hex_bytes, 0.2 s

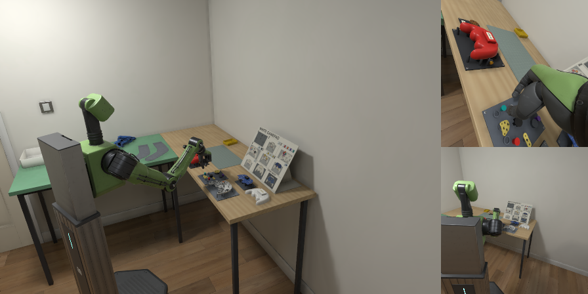R -137 825 1696, 0 100 0, 46 0 89, 11, tips 15 29 124, 15 66 126, 7 44 74, -10 40 66. Base. Camera 892, -2 38 92, 100 4 0

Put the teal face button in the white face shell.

7FC7F583F800800800E38800800800800800800800800800800800800800800800
